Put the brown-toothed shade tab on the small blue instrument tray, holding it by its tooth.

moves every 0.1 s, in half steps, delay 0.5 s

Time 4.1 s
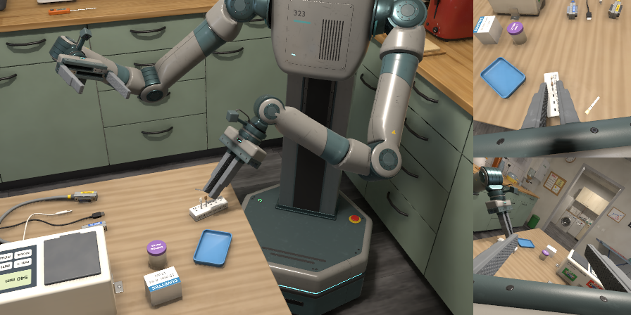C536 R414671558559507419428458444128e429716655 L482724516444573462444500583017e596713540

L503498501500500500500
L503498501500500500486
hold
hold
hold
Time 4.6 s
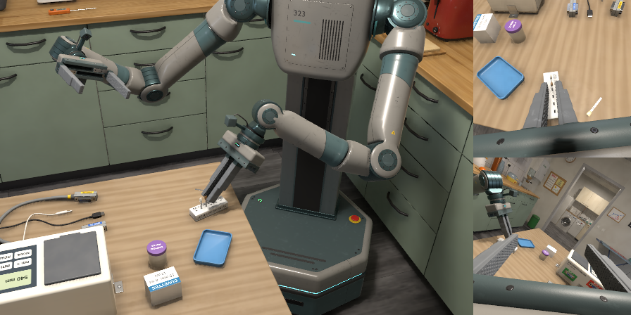C536 R414671558559507419428458444128e429716655 L481726515444573462444500583014e596713541

hold
L503490501
L503480501498502501500
L502460499495504498500
L503446497489510493500
L503442486471530479500
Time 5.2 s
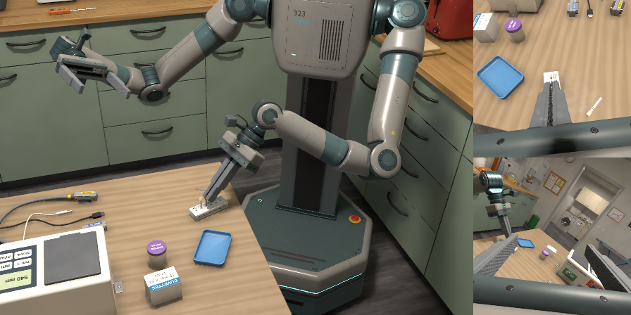C536 R414671558559507419428458444128e429716655 L481726515444573462444500583003e596713541

L508450474452552462500
L510462462437566450500e506400430
L512472457435572445500e509396435
L512480455437574442500
L511482449438574441500
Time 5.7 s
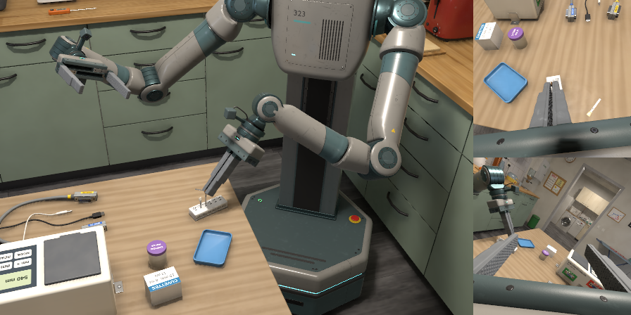C536 R414671558559507419428458444128e429716655 L481720515444573461447505585003e595710538

L511488447440574439500
L509492448443572436500
L509498448445572435500
L507502449448572432500
L510510450450574431500
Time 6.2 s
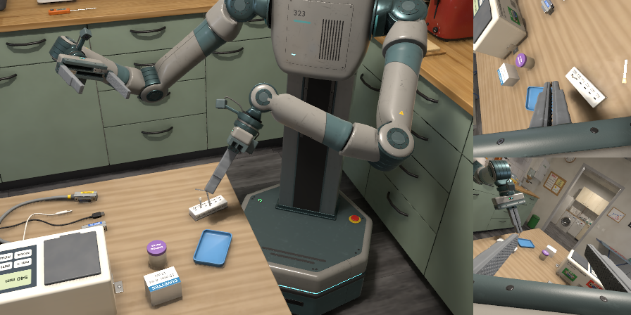C536 R414671558559507419428458444128e429716655 L483713506451574453504555583003e596690525

L508514450451574428500
L508524450455574427500
L505530454457572428500
L505538460464564434500
L504542469469554443500
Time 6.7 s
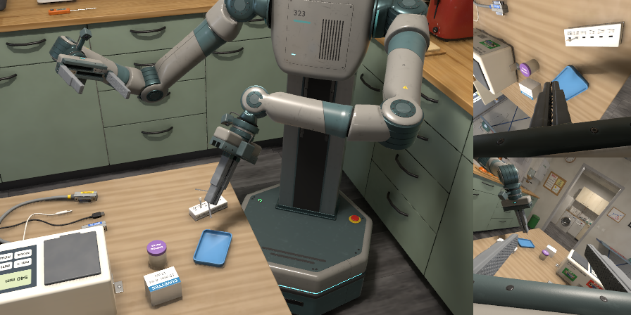C536 R414671558559507419428458444128e429716655 L484713493461574445575560528003e595663516

L503538480479540459500
L504532488485526471500
L502518495493514486500
hold
hold
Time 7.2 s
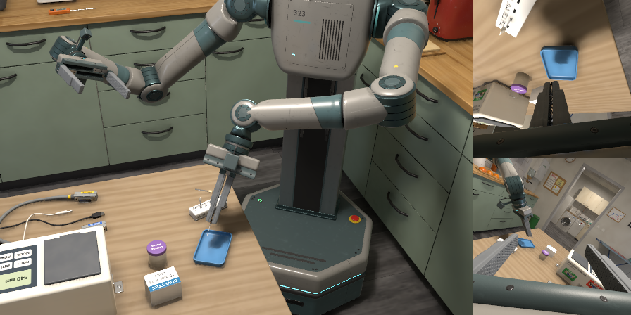C536 R414671558559507419428458444128e429716655 L485721483470574440594514469003e588650516

hold
L508508504
L510518505501498502500
L510528505
L508530504
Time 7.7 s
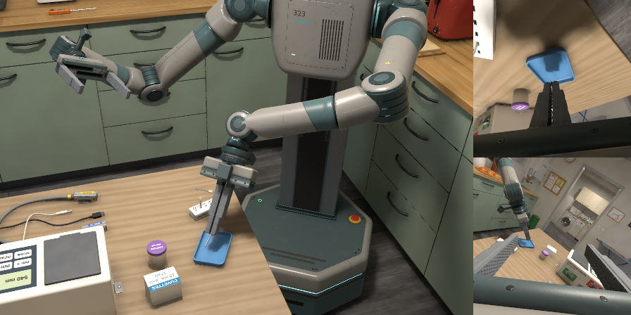C536 R414671558559507419428458444128e429716655 L485725482472574439591499458003e585650517

L505528502
L503524501
L501516502
L503510501
L503504503
hold
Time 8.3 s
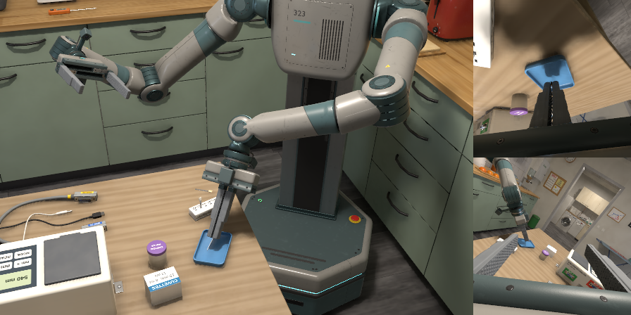C536 R414671558559507419428458444128e429716655 L486730482472574439591500458003e586653517

hold
hold
L503498501500500500517
hold
hold
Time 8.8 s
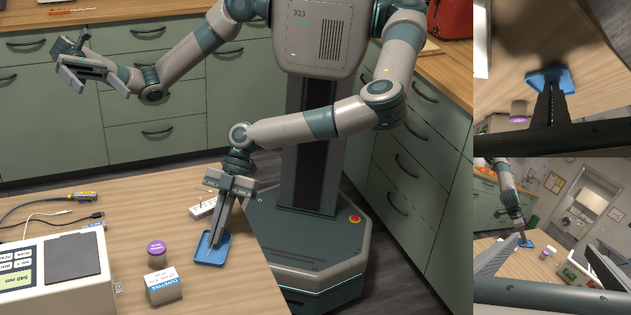C536 R414671558559507419428458444128e429716655 L486734482472574439591500458003e585655517

hold
L503494501
L503486503
L505474507
L507452514
L513430523500500500514
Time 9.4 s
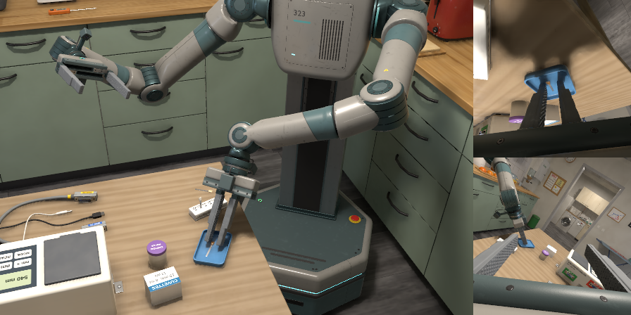C536 R414671558559507419428458444128e429716655 L486734482472574439591500458020e585655517

L516412533
L520408544500500500538
L524412549
L527424550500500500506
L521444541e514470497
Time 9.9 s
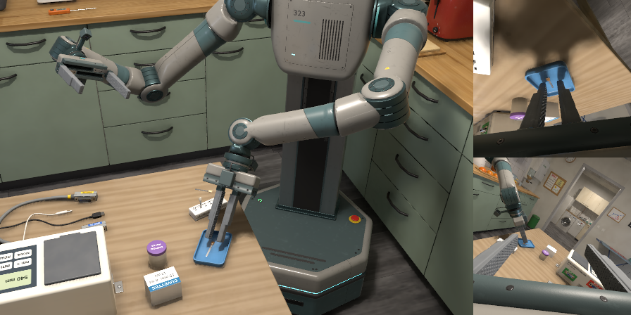C536 R414671558559507419428458444128e429716655 L487730483472574439591500458020e586653517

Re499500496 L516464533e506486498
L509482518
hold
L503498503
hold
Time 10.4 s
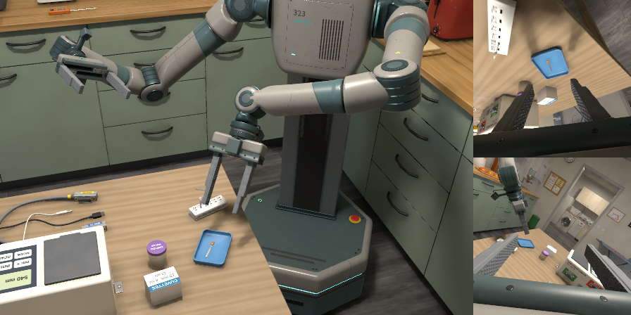C536 R414671558559507420428458444128e429716655 L491710493472574439591500458070e591639515

hold
hold
hold
hold
hold
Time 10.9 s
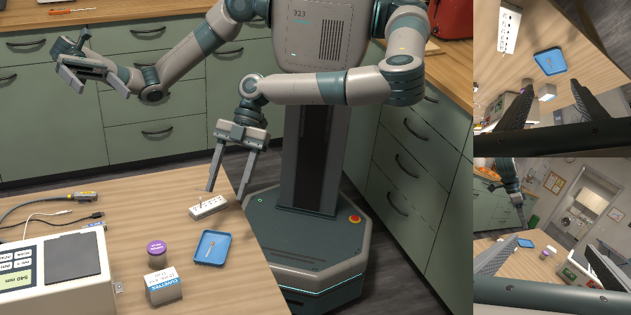C536 R414671558559507419428458444128e429716655 L492707496472574439591500458070e591638515

hold
hold
hold
hold
hold
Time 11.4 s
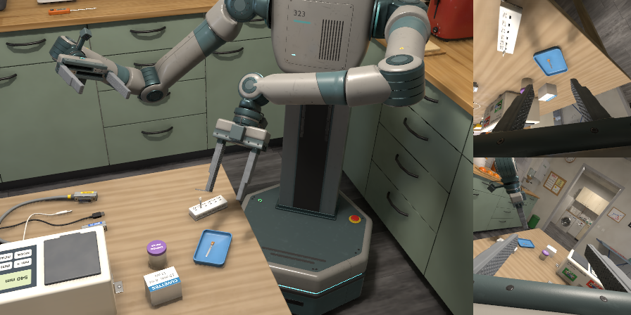C536 R414671558559507419428458444128e429716655 L492707496472574439591500458070e591638515

hold
hold
hold
hold
hold
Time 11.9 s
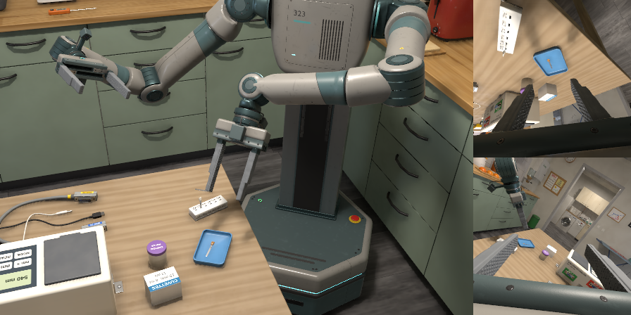C536 R414671558559507419428458444128e429716655 L492707496472574439591500458070e591638515

done
